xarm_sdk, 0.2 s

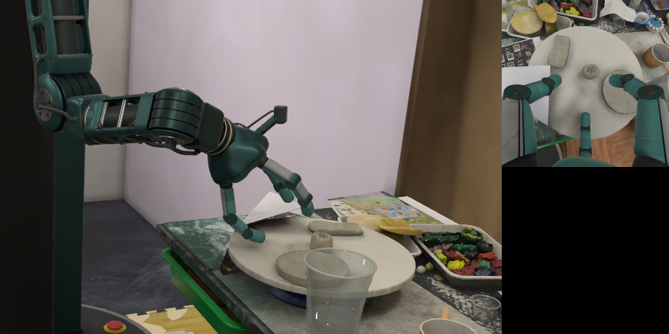R 397 292 122, 23 63 -74, 81 -55 -22, 84, tips 0 -50 153, 44 25 153, -44 25 153. Camera 1341 -281 515, -84 46 -28, 45 89 9
arm.set_servo_cartesian([396.7, 292.1, 121.7, -163.6, -39.4, 45.2])
arm.set_gripper_position(485)
arm.move_thumb(0.0, -50.4, 152.6)
arm.move_index(43.7, 25.2, 152.5)
arm.move_middle(-43.8, 25.3, 152.6)

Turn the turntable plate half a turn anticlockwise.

arm.set_servo_cartesian([397.0, 291.2, 109.8, -162.2, -39.9, 45.5])
arm.set_gripper_position(491)
arm.move_thumb(0.0, -50.7, 152.6)
arm.move_index(44.1, 25.6, 152.5)
arm.move_middle(-44.2, 25.7, 152.6)
